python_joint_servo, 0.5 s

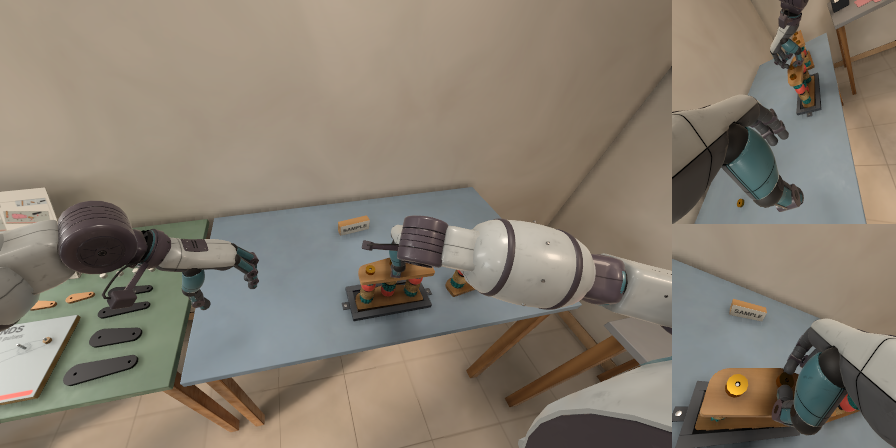R joints 42 64 -51 133 24 -91 87, 522 -299 943, 0 0 -100, 88 -48 0, 9, tips 24 37 133, 26 78 135, 9 56 79. L joints 86 63 -86 128 81 -49 -6, 499 119 1028, 0 0 -100, -34 94 0, 79, tips 22 -8 153, 34 -107 155, 9 -108 155. Torso joints 545. Camera 138 -22 1527, 69 -19 -70, -27 -96 0
right.servo_j([0.728, 1.114, -0.890, 2.322, 0.417, -1.586, 1.526])
right.gripper.move(0.009)
right.move_thumb(0.024, 0.037, 0.133)
right.move_index(0.026, 0.078, 0.135)
right.move_middle(0.009, 0.056, 0.079)
left.servo_j([1.494, 1.095, -1.500, 2.234, 1.417, -0.860, -0.104])
left.gripper.move(0.079)
left.move_thumb(0.022, -0.008, 0.153)
left.move_index(0.034, -0.107, 0.155)
left.move_middle(0.009, -0.108, 0.155)
torso.move(0.545)

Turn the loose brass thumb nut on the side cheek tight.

right.servo_j([0.751, 1.315, -0.913, 2.260, 0.720, -0.945, 0.803])
right.gripper.move(0.013)
right.move_thumb(0.024, 0.035, 0.132)
right.move_index(0.026, 0.081, 0.135)
left.servo_j([1.494, 1.095, -1.500, 2.231, 1.420, -0.859, -0.108])
left.move_index(0.034, -0.108, 0.155)
